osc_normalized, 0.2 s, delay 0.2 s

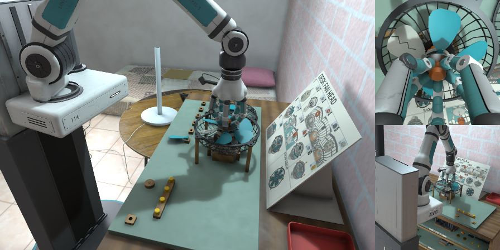R 548 203 144, 0 0 -100, 90 44 0, 24, tips 0 -20 146, 19 -6 146, 11 16 147, -11 17 146, -19 -6 146. Base. Camera 731 -505 567, -35 78 -52, 91 41 0

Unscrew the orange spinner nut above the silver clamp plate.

[0.001, 0.003, 0.000, -0.005, 0.003, 0.620, 0.88, 0.000, 0.000, 0.000, 0.000, 0.000, 0.000, 0.000, 0.000, 0.000, 0.000, 0.000, 0.000, 0.000, 0.000, 0.000, 0.000, 0.000, 0.000]
